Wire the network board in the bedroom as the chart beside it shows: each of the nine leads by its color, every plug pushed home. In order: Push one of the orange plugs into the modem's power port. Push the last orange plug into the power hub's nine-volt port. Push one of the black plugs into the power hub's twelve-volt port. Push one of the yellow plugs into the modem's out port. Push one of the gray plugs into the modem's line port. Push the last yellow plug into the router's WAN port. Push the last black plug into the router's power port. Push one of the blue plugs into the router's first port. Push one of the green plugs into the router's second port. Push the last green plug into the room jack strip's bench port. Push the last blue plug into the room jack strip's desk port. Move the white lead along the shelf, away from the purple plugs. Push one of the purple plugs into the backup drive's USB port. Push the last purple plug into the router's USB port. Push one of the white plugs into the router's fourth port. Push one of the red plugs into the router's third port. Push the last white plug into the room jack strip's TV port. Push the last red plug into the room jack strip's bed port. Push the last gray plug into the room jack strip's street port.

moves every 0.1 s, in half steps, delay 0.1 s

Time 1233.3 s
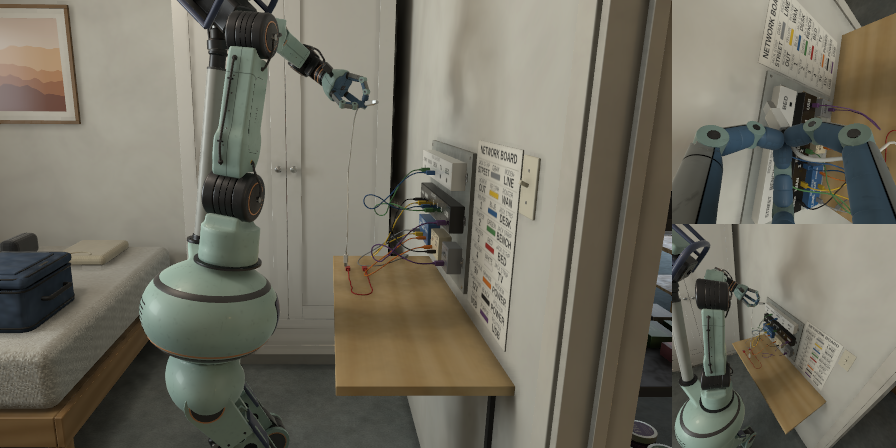C513 R521500612572550451459587528001t500491632i510503633m494502634e452461559

hold
hold
hold
hold
hold
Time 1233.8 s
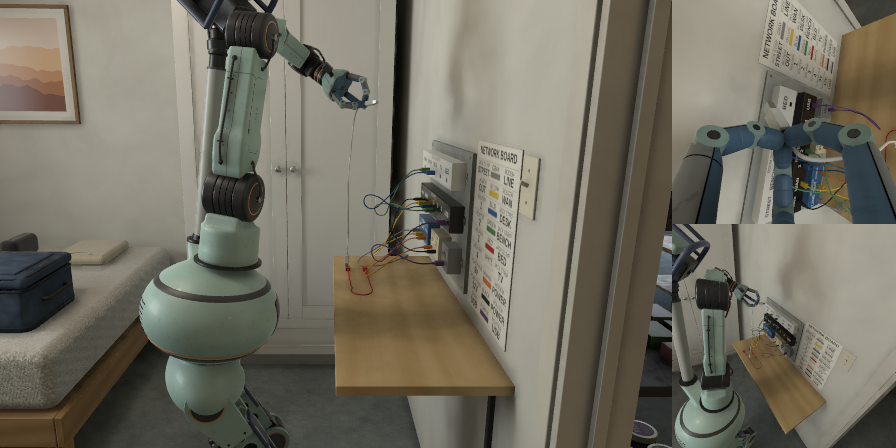C513 R521500612572550451459587528001t500491632i510503633m494502634e452461559

hold
hold
hold
hold
hold
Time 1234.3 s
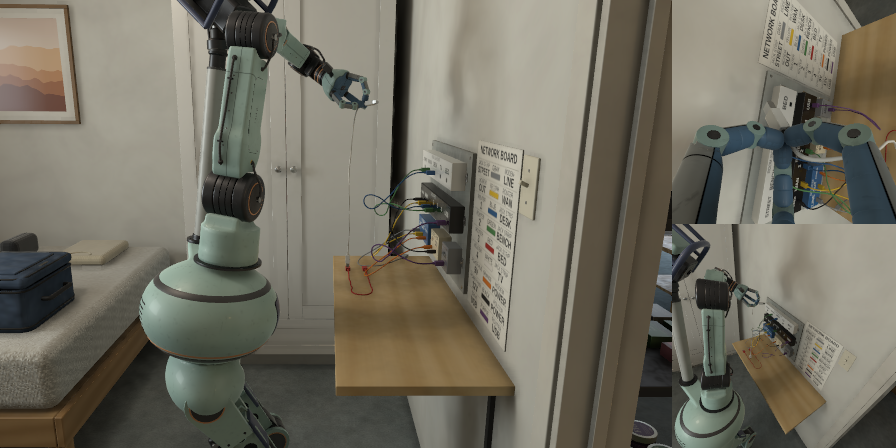C513 R521500612572550451459587528001t500491632i510503633m494502634e452461559

hold
hold
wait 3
R499500498
R500500493
R501500483
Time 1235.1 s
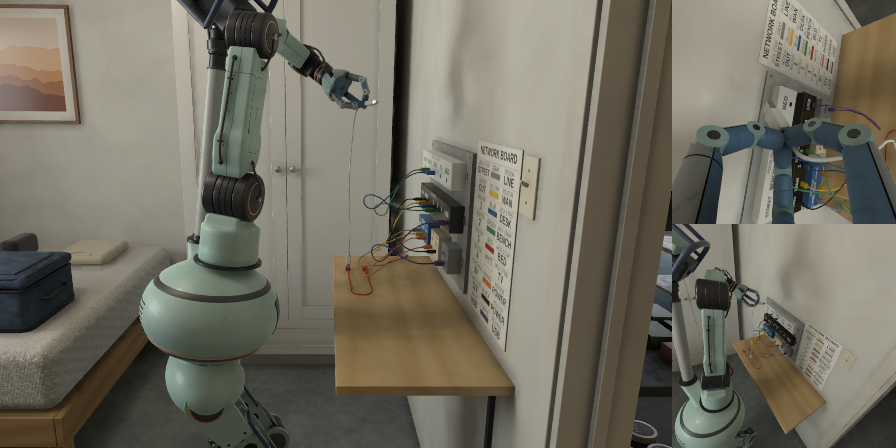C513 R521500612572550451459587528001t500491632i510503633m494502634e452461559

R502500470500504500500
R502500460500506500500
R502502448500506500500
R503502436500506500500
R505500425501508502500
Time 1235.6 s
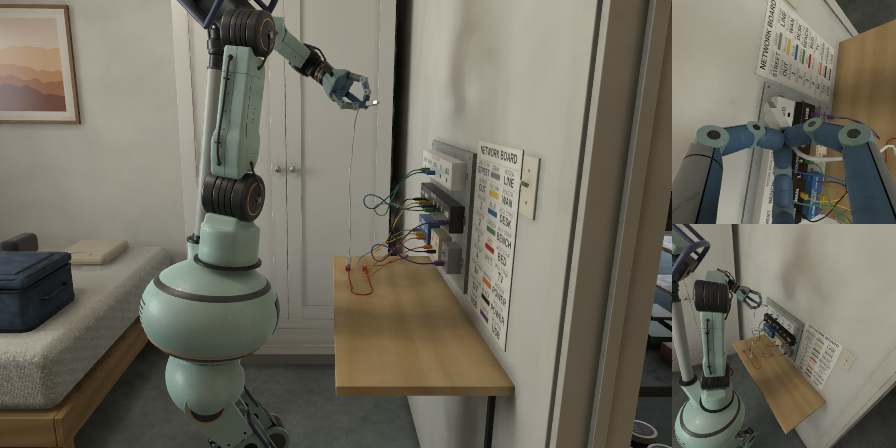C513 R521500603570550449460587529001t500491632i510503633m494502634e450461553

R505500413501510502500t500510493i484493487m517492485
R507502402500510500500t500511492i482492486m519491483
R509504391498510501500t500512491i481492484m520490481
R512504384498510501500
R513504379500510500500
